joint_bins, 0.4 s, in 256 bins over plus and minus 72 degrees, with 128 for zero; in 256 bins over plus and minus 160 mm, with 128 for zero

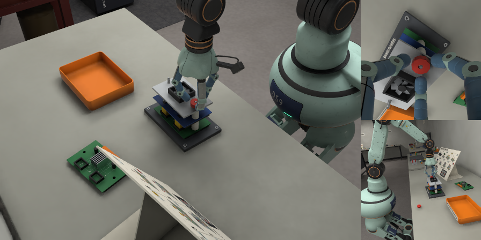R joints -6 7 115 -2 47 -4, 389 44 125, 1 0 -100, 98 20 1, 32, tips 0 -24 147, 21 12 147, -21 12 146. Torso joints 212. Base. Camera 751 629 732, -34 -63 -70, -88 48 0

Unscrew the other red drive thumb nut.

128 128 128 128 128 212 58 128 128 128 128 128 128 128 128 128 128 128 128 128
